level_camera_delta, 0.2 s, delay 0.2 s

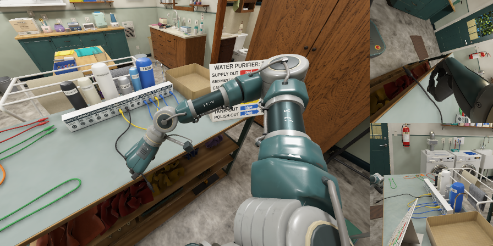R -158 451 240, -34 92 18, -48 -1 -88, 0, tips 17 41 105, 19 52 108, 7 44 68, -10 41 61, -22 40 54. Base. Head -36 43. Camera 1375, 0 68 73, 100 0 0

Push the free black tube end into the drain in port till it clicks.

R500500500500500500501t500501500i500498498m500500500r500500500l500500500 B515582382
